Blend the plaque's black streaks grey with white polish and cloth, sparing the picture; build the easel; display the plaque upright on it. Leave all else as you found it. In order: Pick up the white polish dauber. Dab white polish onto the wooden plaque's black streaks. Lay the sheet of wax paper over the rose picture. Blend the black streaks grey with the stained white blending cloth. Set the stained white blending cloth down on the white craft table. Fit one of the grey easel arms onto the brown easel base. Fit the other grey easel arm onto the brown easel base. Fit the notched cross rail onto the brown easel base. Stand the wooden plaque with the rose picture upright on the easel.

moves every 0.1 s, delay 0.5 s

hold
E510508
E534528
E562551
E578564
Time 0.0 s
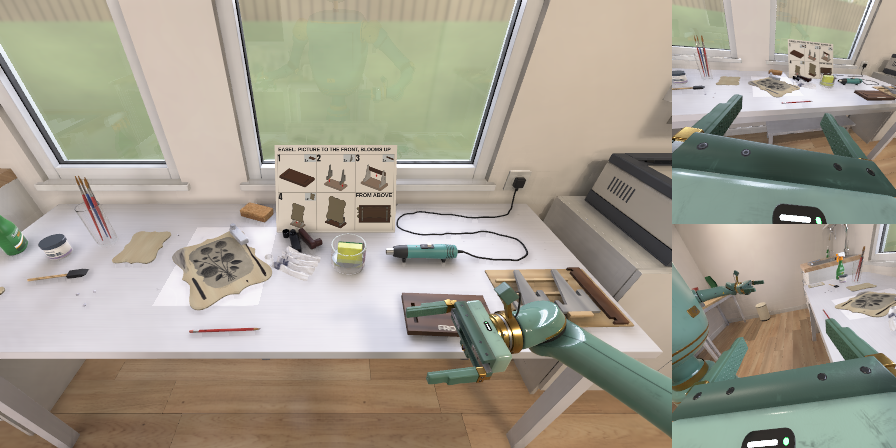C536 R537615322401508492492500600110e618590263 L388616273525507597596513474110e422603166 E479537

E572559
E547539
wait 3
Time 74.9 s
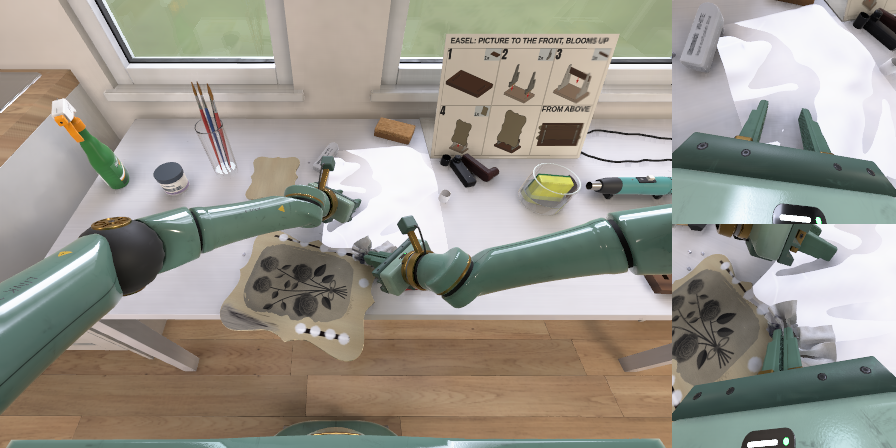C553 R520641332448566554572499570002e605559294 L510641376543562565583500445044e437578296 E500554

hold
hold
hold
hold
hold
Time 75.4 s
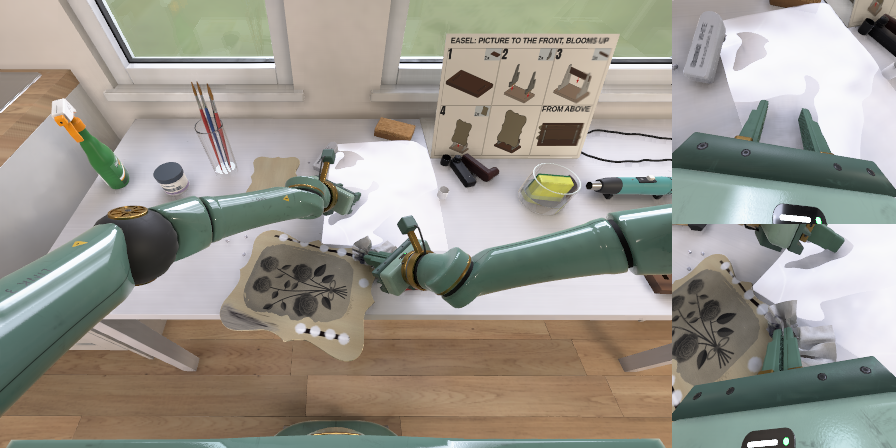C553 R520641332448566554572500570002e605559293 L510641381543562565583500445044e442575298 E500554

hold
hold
L499496500
L499489500
L498481498500501500500
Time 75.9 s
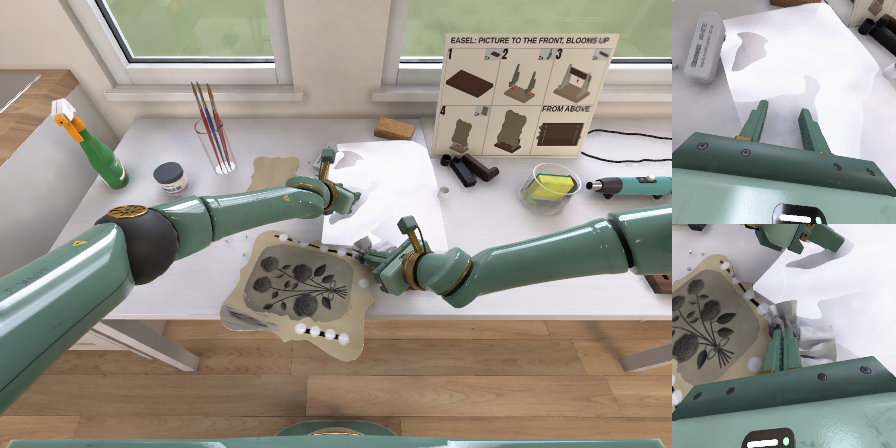C553 R520641332448566554572500570002e605559293 L510641381543562565583500445044e442575298 E500554

L495478492501503500510
L485484480500506500500
L474492470500510500511
L467497463500512500500
L465499459499513500509
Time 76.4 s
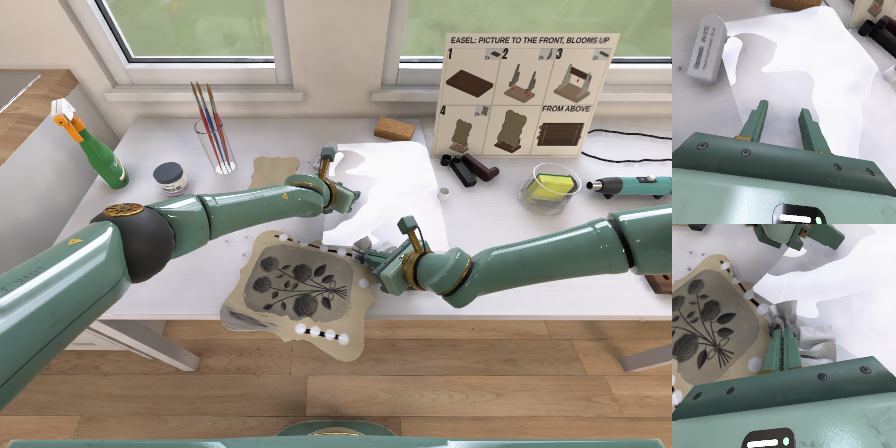C553 R520641332448566554572500570002e605559293 L510639381543563565583500445044e440574298 E500554

L464500458499514500500
L464500458499514500509e453483484
L464500458499514500500
L464501458499514500509
L464500458499513500500
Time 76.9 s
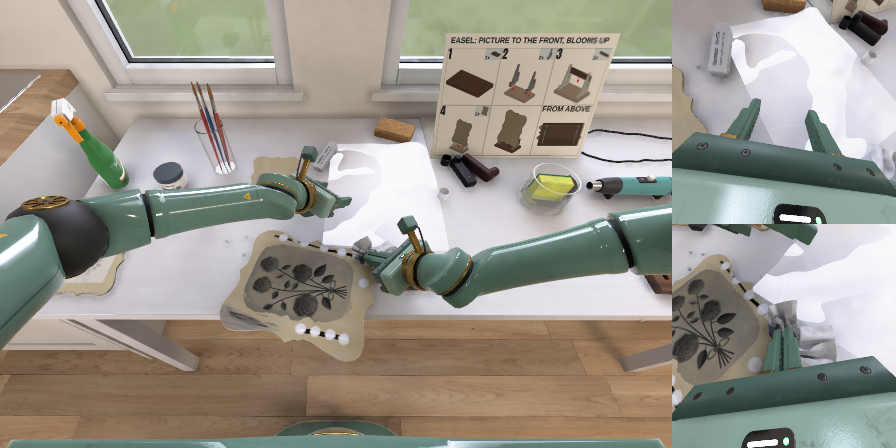C553 R520641332448566554572500570002e605559293 L501632369551562560576501435063e419570297 E500554

L464500458499513501508
L464500459499513501500
L467502462499513500500
L477510472499509500500
L487517484499505500500
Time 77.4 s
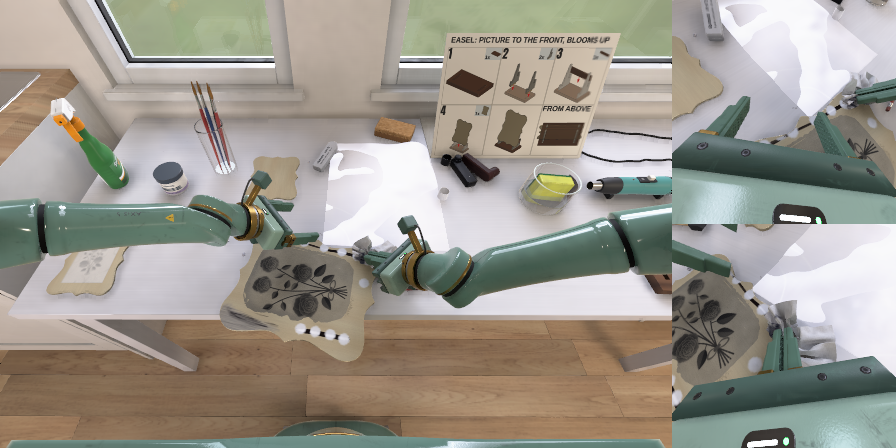C553 R520640332448566554572500570002e605559293 L482632347563563545558501419090e396560288 E500554

L494518493499503500500
L498515498500501500503
L500511499
L500509499
L500505500
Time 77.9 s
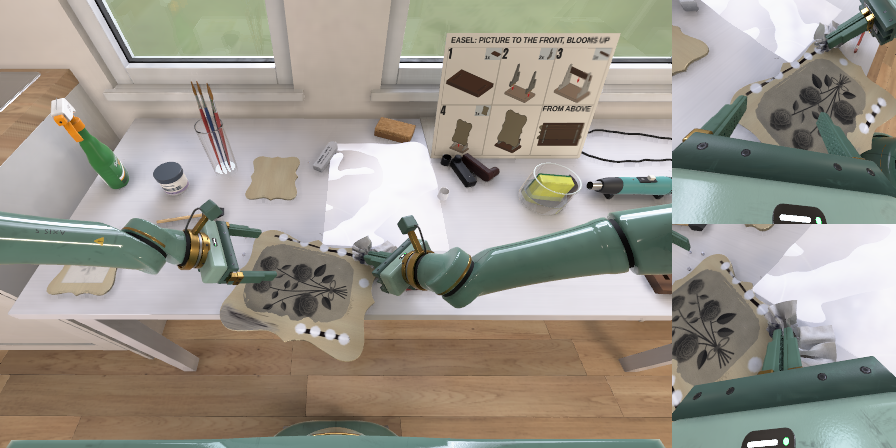C553 R520640332448566554572500570002e605559293 L466633328570564532541501409098e384547282 E500554

hold
hold
R500502498499499500500 L499504497
R499502498499498500500 L499504495500499501500
R499502497 L499504493500498501500
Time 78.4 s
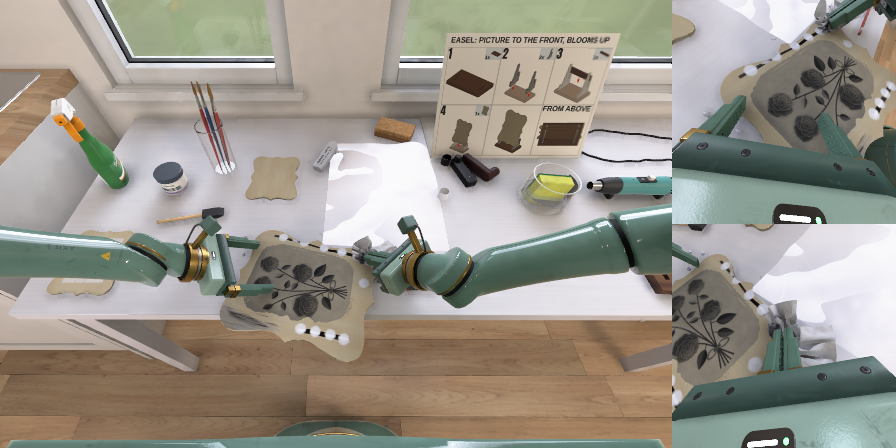C553 R520640332448566554572500570002e605559293 L464640326571564530539500408101e385552281 E500554

R499502496499498500500 L499504493500497501500
R499502496499497500500 L499504493
R500502497 L499504493499498502500
R500502497499498499500 L499504493499498502500
R500502496499498499500 L499504493500498501500
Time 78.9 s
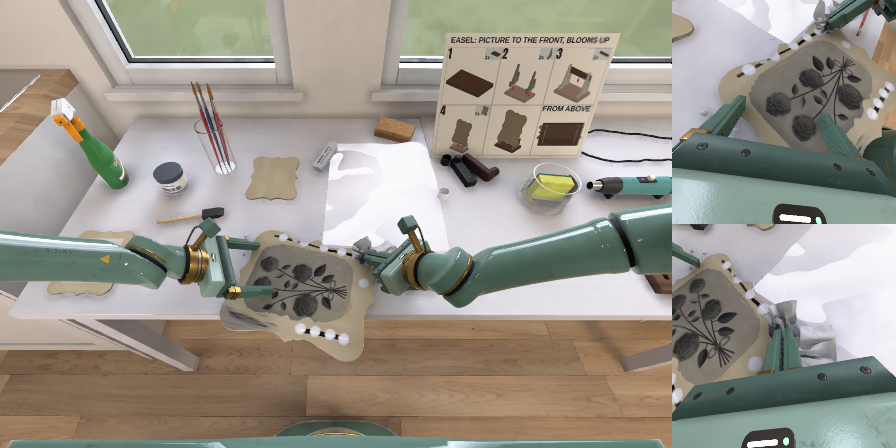C553 R520640332447566553571500571002e605559293 L464640325571563531540500408101e384553281 E500554

hold
L499504498500499501500
hold
hold
L499503500500500501497
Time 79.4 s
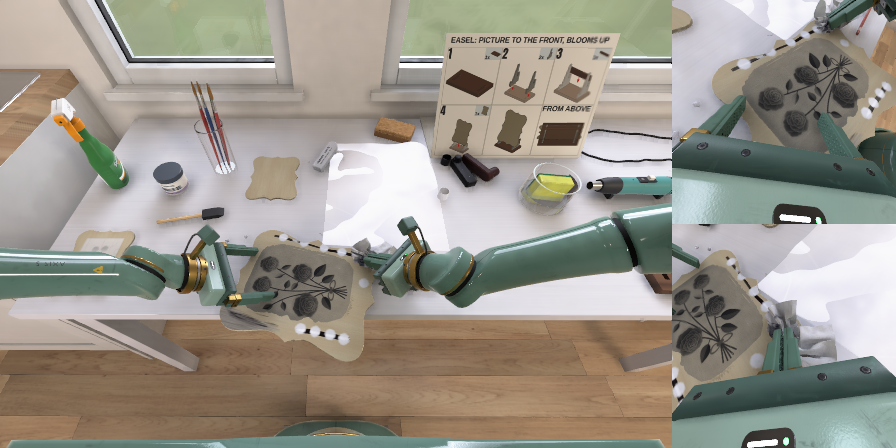C553 R520640331445567551568500573002e605558293 L464640322570564533543500410101e382556276 E500554

L499494500
L501485502499502502485
L509484509500507502500
L515490516500511502480
L519496522500515502500e538472546
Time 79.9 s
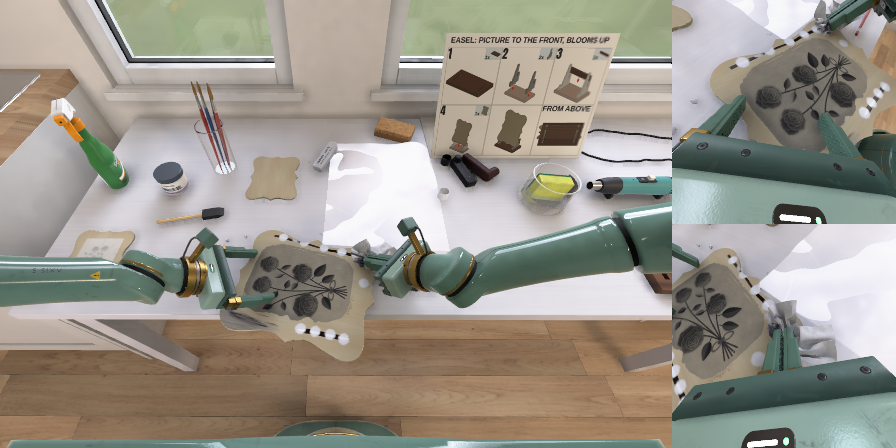C553 R520640330445567550568500574002e605558293 L464640321569563534544500410099e381557273 E500554

L521498525500517503479e545476544
L522499525499518503500e547483538
R500501499 L522500524499519503480e546491531
R500497499 L522500524500519503500e545499525
R500492499 L522499525500518503485e542506519
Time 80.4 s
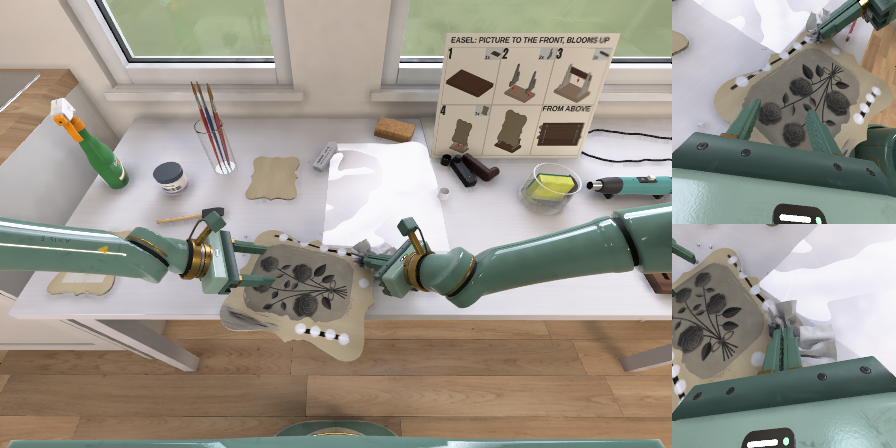C553 R520640330445567550567500574002e605558293 L468635325571565526534501406063e385548282 E500554

R500488500 L521500524500517502500e541513514
R500489499 L519502521500516502495e538520510
R500493500 L513508514500511502500e528524504
R500497500 L506515507500505501500e516525499
L502515502e507520497
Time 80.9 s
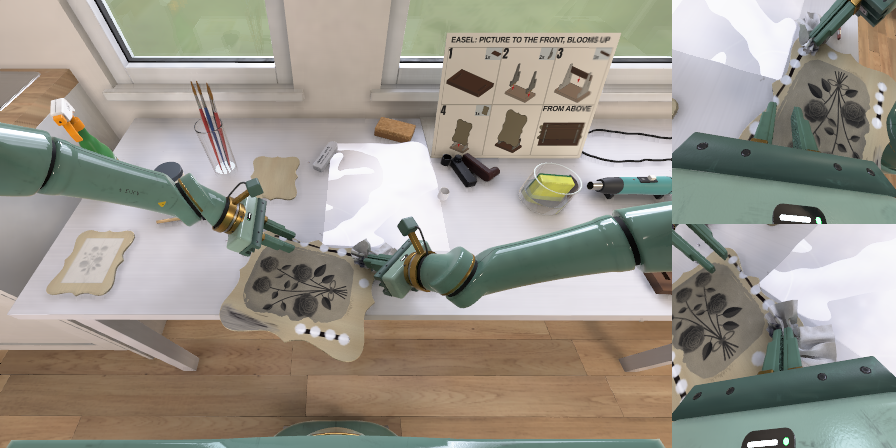C553 R520640330445567550568500574002e605558293 L480635338573569501501501400007e408541301 E500554

L500512499e502514497
L499506496e496506498
L498502492e490501498
L497499490500500500500e487498498
L497499490e487498497
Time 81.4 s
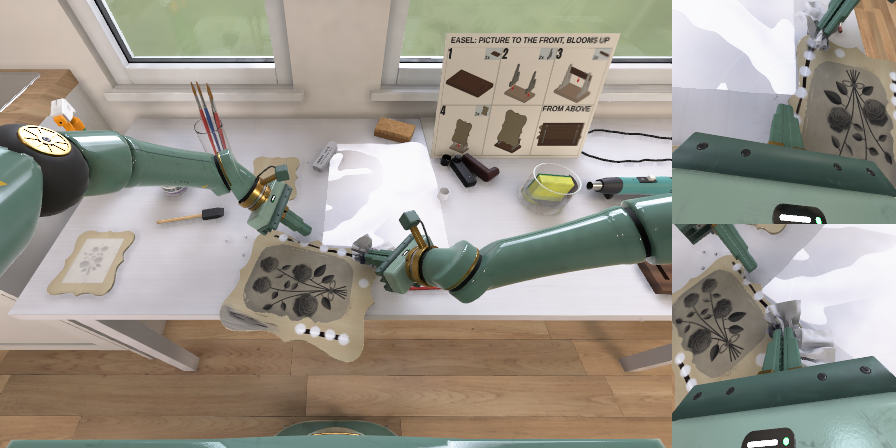C553 R520636330445567550567500574002e606554294 L486639347569571486480500402000e425551305 E500554

L498500489e488498497
L498500489e490499497
Le494499498
L499500497
hold
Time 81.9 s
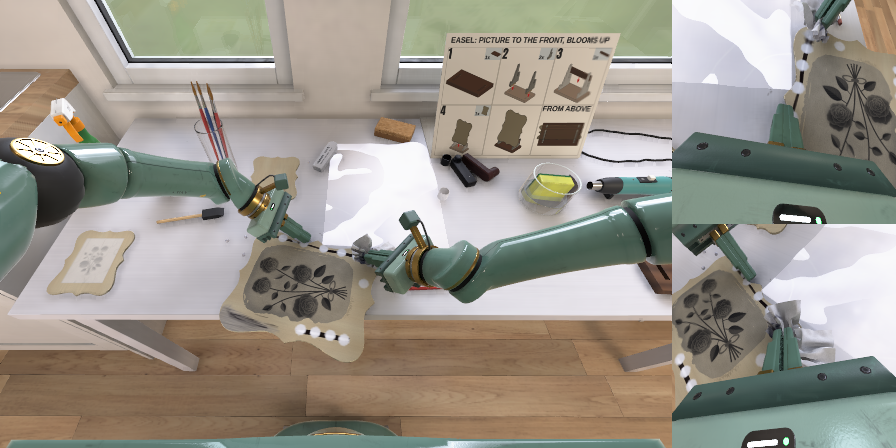C553 R520636330445567550567500574002e606554294 L486641344570571486481500402000e422555304 E500554

hold
hold
hold
hold
hold
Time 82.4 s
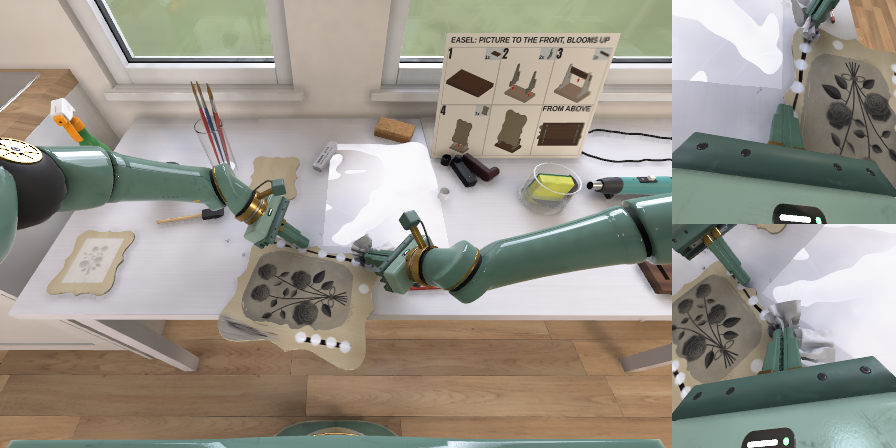C553 R520636330445567550567500574002e606554294 L485641340570571486480500402000e418554303 E500554

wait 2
L500497499
L500494499500500500510
L499487499500499500506
L496482497500497500512
L490484491500492499500
L484491485500487498528
L479495481500483497500
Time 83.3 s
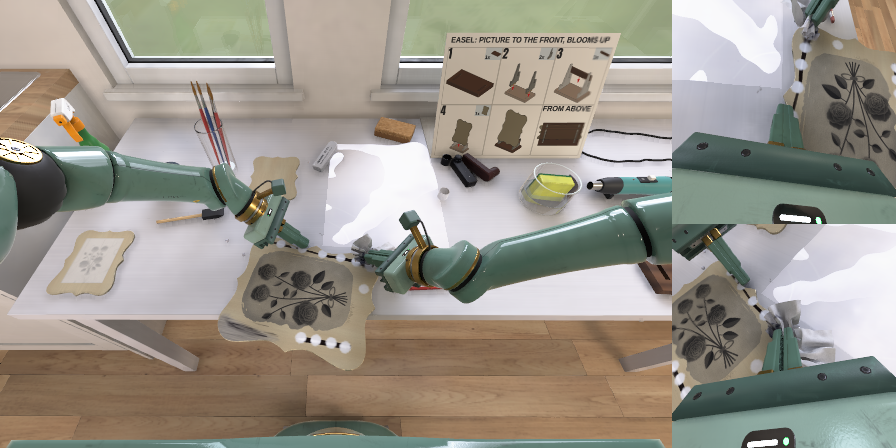C553 R520636330445567550567500574002e606554294 L485641340570570486480500402000e418554303 E500554

L478496480501482497522
L478497479500481497500
L477497479500481497522
L477497480500482497500
L478498481500483497511
